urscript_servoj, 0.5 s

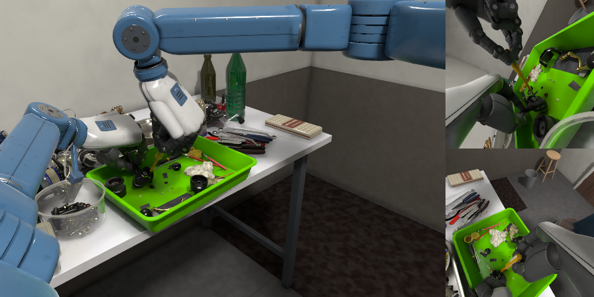R joints 87 29 -89 84 78 -103 -155, 830 -193 142, 52 6 -85, -71 -53 -46, 0, tips 21 52 177, 33 80 178, 8 65 173, -14 61 80, -31 59 72. L joints 66 -1 -54 34 104 -54 -100, 959 -167 51, 39 -38 -84, 19 93 -32, 0, tips 24 -53 176, 25 -80 177, 9 -64 89, -14 -61 79, -31 -59 73. Torso joints 290. Camera 205 203 492, 66 -61 -44, -68 -73 0
servoj([1.5154, 0.5133, -1.5476, 1.4630, 1.3660, -1.7918, -2.7050]) # right
rq_move(255) # right
set_thumb([0.021, 0.052, 0.177]) # right
set_index([0.033, 0.080, 0.178]) # right
set_middle([0.008, 0.065, 0.173]) # right
set_ring([-0.014, 0.061, 0.080]) # right
set_little([-0.031, 0.059, 0.072]) # right
servoj([1.1597, -0.0177, -0.9472, 0.5857, 1.8083, -0.9414, -1.7432]) # left
rq_move(255) # left
set_thumb([0.024, -0.053, 0.176]) # left
set_index([0.025, -0.080, 0.177]) # left
set_middle([0.009, -0.064, 0.089]) # left
set_ring([-0.014, -0.061, 0.079]) # left
set_little([-0.031, -0.059, 0.073]) # left
set_torso([0.290])

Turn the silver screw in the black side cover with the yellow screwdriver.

servoj([1.5230, 0.5167, -1.5534, 1.4651, 1.3758, -1.7903, -2.7063]) # right
set_thumb([0.026, 0.074, 0.169]) # right
set_index([0.029, 0.060, 0.170]) # right
set_middle([0.008, 0.064, 0.172]) # right
set_ring([-0.015, 0.060, 0.080]) # right
servoj([1.1569, -0.0197, -0.9503, 0.5821, 1.8043, -0.9400, -1.7443]) # left
set_thumb([0.028, -0.076, 0.168]) # left
set_index([0.028, -0.054, 0.166]) # left
set_middle([0.009, -0.065, 0.089]) # left
set_ring([-0.015, -0.061, 0.079]) # left
set_torso([0.289])
